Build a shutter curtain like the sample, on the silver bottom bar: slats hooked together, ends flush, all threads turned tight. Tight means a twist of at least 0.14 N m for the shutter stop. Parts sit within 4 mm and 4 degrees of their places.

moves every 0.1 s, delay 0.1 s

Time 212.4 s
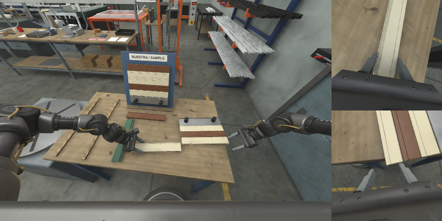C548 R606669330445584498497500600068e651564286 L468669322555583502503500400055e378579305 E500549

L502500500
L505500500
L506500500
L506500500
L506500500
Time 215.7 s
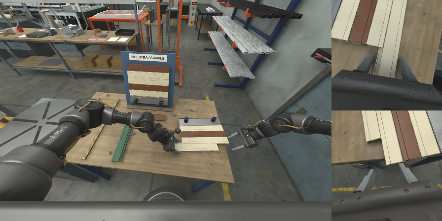C548 R606669330445584498497500600068e651564286 L521669324556583502503500400068e424588323 E500549

L463500499500500498500
L472500500500500498500
L482500501
L490500505
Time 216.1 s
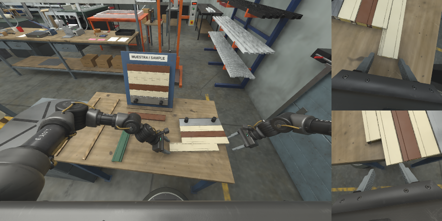C548 R606669330445584498497500600068e651564286 L507669323558582502503500400068e409588320 E500549

L496500514e499493502
L500500521e505492505
L506499515
L512500506
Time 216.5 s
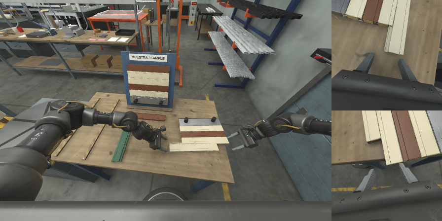C548 R606670330445584498497500600068e651564286 L504669328558581502503500400068e407586320 E500549

L517500501
L520500500
L526500500
L531500500
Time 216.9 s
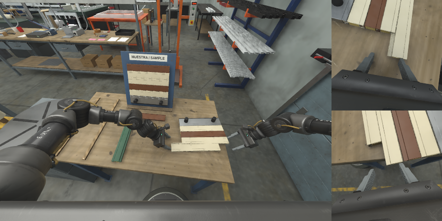C548 R606669330445584498497500600068e651564286 L510669330558581502503500400068e413586322 E500549

L532500500
L528500500
L521499499
L513499500
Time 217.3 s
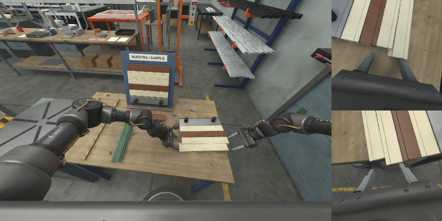C548 R606669330445584498497500600068e651564286 L523669330558581502503500400068e425588324 E500549

L506499500
L502500500
hold
hold
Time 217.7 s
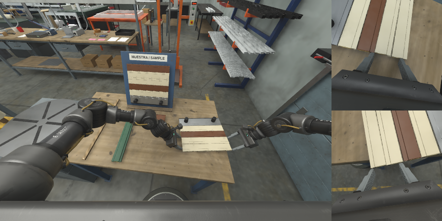C548 R606669330445584498497500600068e651564286 L527669330558581502503500400068e429588324 E500549

L495492500
L490484502500500500508
L483480513500501500500
L477483524500502500500
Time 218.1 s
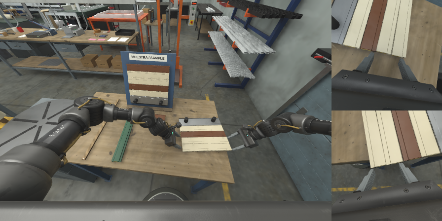C548 R606669330445584498497500600068e651564286 L524666330558581502503500400068e426586325 E500549

L470488536500503500500
L467494540500503500500
L466497541500503499500
L466498541500503499500
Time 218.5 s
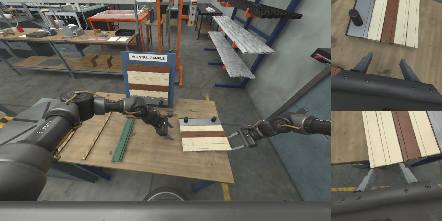C548 R606669330445584498497500600068e651564286 L513661343558581500500500400076e418579325 E500549

L465498541500503500500
L466497541500503500500
L466497542500503500500
L466498541
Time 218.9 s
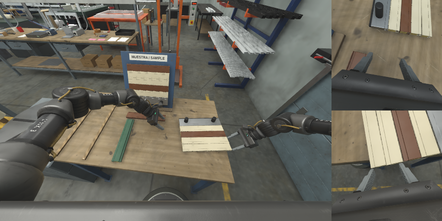C548 R606669330445584498497500600068e651564286 L499660360559581497495500400076e415575326 E500549

L467498540500502500500
L469498538500503500500
L476499530
L483499522
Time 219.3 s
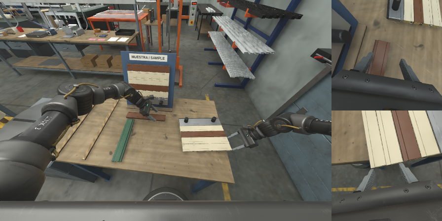C548 R606669330445584498497500600068e651564286 L485659376559581495491500400076e419573327 E500549

L491499511501501500500
L496499504
L499500500
hold
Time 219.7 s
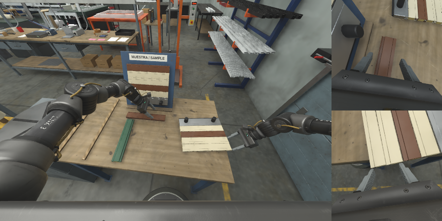C548 R606669330445584498497500600068e651564286 L480659382559581494490500401076e424573328 E500549

L500501500
L500507500
L500513500
L500519500
L500521500500499501500
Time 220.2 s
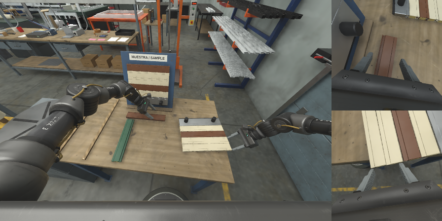C548 R606669330445584498497500600068e651564286 L480661382559581494490500401076e425575328 E500549

L500518500
L500513500
hold
hold
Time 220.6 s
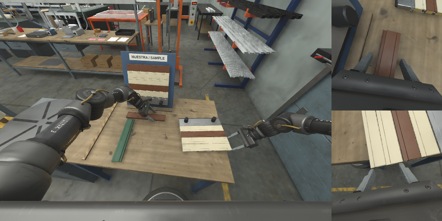C548 R606669330445584498497500600068e651564286 L480669382558581495490500400076e429580327 E500549

L500500500
L500500500500500500460
L500500499500500500460
L500500500500500500460
L500500500500500500460
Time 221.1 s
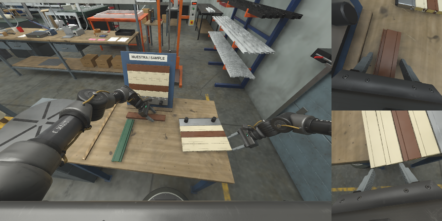C548 R606669330445584498497500600068e651564286 L480669382558581495490500400069e430580327 E500549

L500500500500500500460
L500500500500500500490
L500495498500500500490
L501486496500500500490
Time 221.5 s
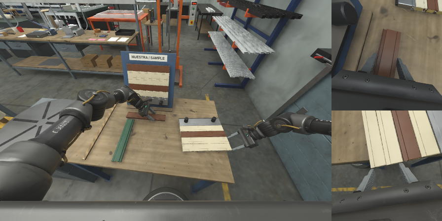C548 R606669330445584498497500600068e651564286 L480669382558581495491500400055e430580327 E500549

L504481486500499500500
L509482469
L514488455499498499500
L517493449500497499500
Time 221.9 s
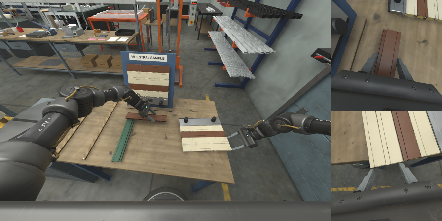C548 R606669330445584498497500600068e651564286 L483663374558581496492500400055e419575327 E500549

L518498446500497500500
L518499446500498500500
L518500446499498500500
L518499447499497499500
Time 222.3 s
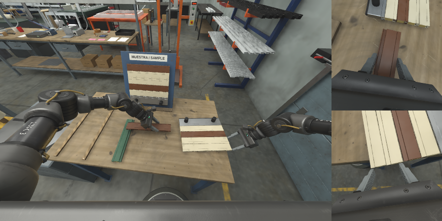C548 R606669330445584498497500600068e651564286 L490662355558581498496501400055e405576322 E500549

L519499446499497499500e492509494
L518500446500498500500e497509496
L518501445500498500500e502512497
L518501447500497500500
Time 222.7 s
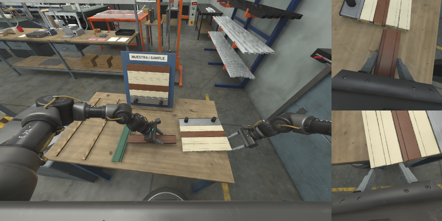C548 R606669330445584498497500600068e651564286 L498662330559581501500501400055e401580319 E500549

L516505454
L512512465499499500500
L506517478499499500500
L502517491
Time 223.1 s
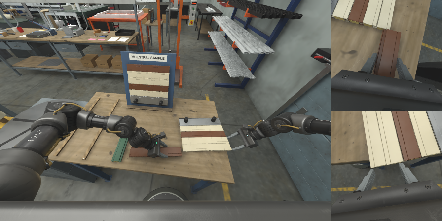C548 R606669330445584498497500600068e651564286 L504665313559581502504500400055e404587318 E500549

L500513498500500500517
hold
L500501500
hold
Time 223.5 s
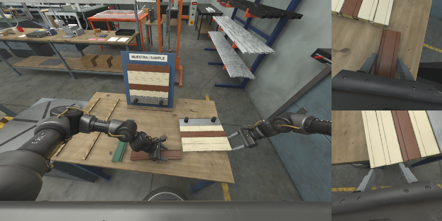C548 R606669330445584498497500600068e651564286 L505669312559581502504500400066e405592316 E500549

hold
hold
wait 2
L498491500
L493482500500500500504
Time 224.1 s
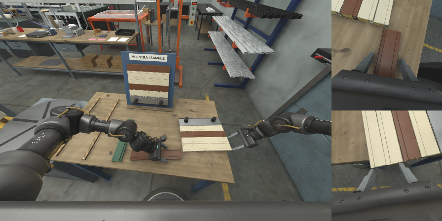C548 R606669330445584498497500600068e651564286 L505669312559581502504500400072e405592316 E500549

L478479500500500501500
L462483499500500502500
L451489498500500502500e458479485
L446494498500500502500
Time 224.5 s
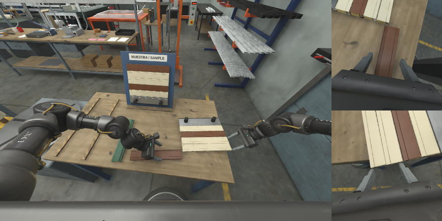C548 R606669330445584498497500600068e650564286 L494661312557582502504500400076e396585315 E500549

L445497498500500502500
L446497499500500503500
L447497499500500503500
L450497499
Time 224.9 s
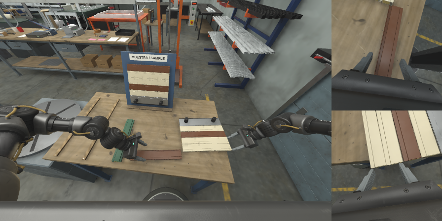C548 R606670330445584498497500600068e651564286 L471660311554584503504501400076e378578305 E500549

L460498499499500502500
L470499499e483488484
L485500500
hold
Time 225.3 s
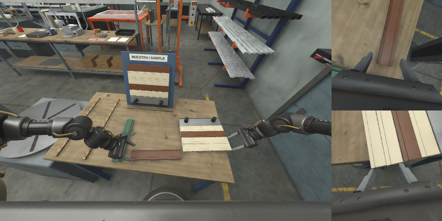C548 R606669330445584498497500600068e651564286 L457659310553585502504500400076e366573294 E500549

hold
hold
L500507500
L500514500
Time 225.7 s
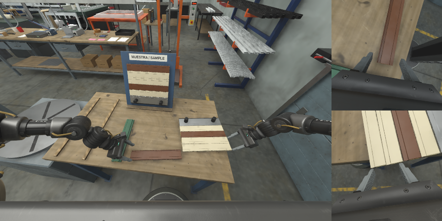C548 R606669330445584498497500600068e651564286 L456659310552585502504500400076e365572293 E500549

L500519499
L500520500
L500518500
L500513500501500501500
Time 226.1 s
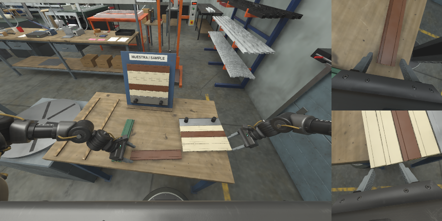C548 R606669330445584498497500600068e651564286 L456667310553585502504500400076e367576293 E500549

L500506500
L500502500
hold
L500500500500500500460
L500500500500500500460
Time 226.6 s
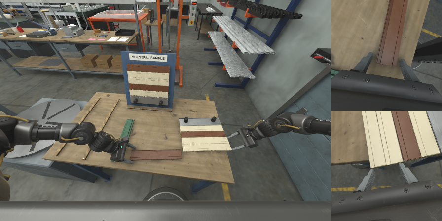C548 R606669330445584498497500600068e651564286 L456669310552585503504500400076e368579294 E500549

L500500500500500500460
L500500500500500500460
L500499500500500500460
L500499500500500500490
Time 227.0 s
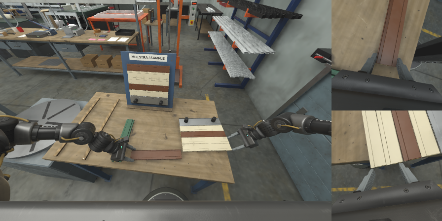C548 R606669330445584498497500600068e651564286 L456669310552586503504500400055e368579294 E500549

R501500499 L500498500500500500490
R504500494 L500488499500500500490
R506500487 L499480499
R505500479 L498488497500500501500
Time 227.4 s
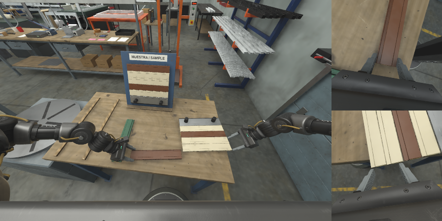C548 R607669330445584498497500600068e651564285 L456669310552586502504500400055e367578293 E500549

R502500474500499500500 L497502496500500503500
R498500479 L501512497
R495499488e505504489 L505515500
R495500496 L505511500
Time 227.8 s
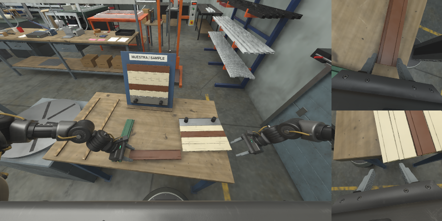C548 R608669321445584498496500600068e655563279 L455667309549587503504501400055e367577294 E500549

hold
hold
hold
hold
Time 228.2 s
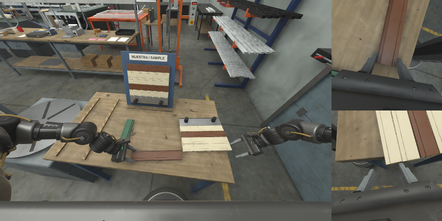C548 R607669319445584498496500600068e655564277 L457669309550587502504500400055e369579295 E500549

L502500500
R499499500 L505500500
L506500500
L506500500
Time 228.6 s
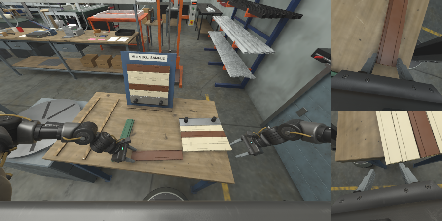C548 R607669319445584498496500600068e655564277 L458669309549587502504500400055e369579295 E500549

L506499500
L507499500
L506500500500499500500
hold
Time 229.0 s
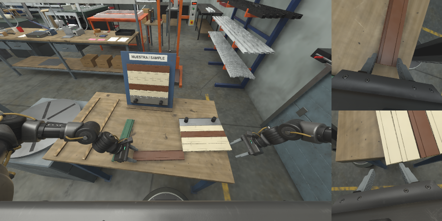C548 R607669319445584498496500600068e655564277 L460669309549587502504501400055e371580297 E500549

hold
hold
L510500500e509498510
L522500500e518502517
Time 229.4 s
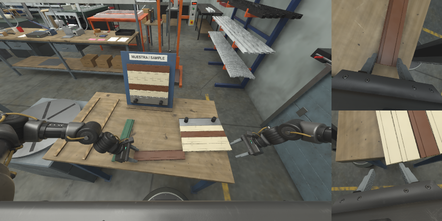C548 R607669319445584498496500600068e655564277 L461669309549587503505500400055e372580298 E500549

R500501500 L534499501
L541500501499501500500
L545500501
L546500501
